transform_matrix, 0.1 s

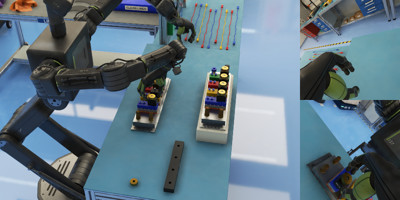R 428 -84 111, 0 1 -100, -93 -36 0, 39, tips 15 20 124, 24 73 126, 6 74 125, -10 40 66, -21 39 60. L 509 338 132, 0 2 -100, -79 -62 -1, 36, tips 15 -21 124, 24 -72 125, 7 -72 125, -10 -40 66, -22 -40 59. Base. Camera 722 -1368 1122, -18 77 -62, 98 21 -3
right matrix: 0.355 -0.935 0.000 0.428 -0.935 -0.355 0.012 -0.084 -0.011 -0.004 -1.000 0.111; gripper: 0.039; thumb: 0.015 0.020 0.124; index: 0.024 0.073 0.126; middle: 0.006 0.074 0.125; ring: -0.010 0.040 0.066; little: -0.021 0.039 0.060
left matrix: 0.619 -0.786 0.000 0.509 -0.785 -0.619 0.015 0.338 -0.012 -0.009 -1.000 0.132; gripper: 0.036; thumb: 0.015 -0.021 0.124; index: 0.024 -0.072 0.125; middle: 0.007 -0.072 0.125; ring: -0.010 -0.040 0.066; little: -0.022 -0.040 0.059
base: 0.000 0.000 0.000

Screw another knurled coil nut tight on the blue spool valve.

right matrix: 0.411 -0.912 0.001 0.428 -0.911 -0.411 0.013 -0.085 -0.011 -0.006 -1.000 0.110; ring: -0.010 0.040 0.065
left matrix: 0.618 -0.786 -0.001 0.508 -0.786 -0.618 0.016 0.338 -0.013 -0.009 -1.000 0.132; thumb: 0.016 -0.021 0.124; middle: 0.007 -0.073 0.125; little: -0.021 -0.040 0.059
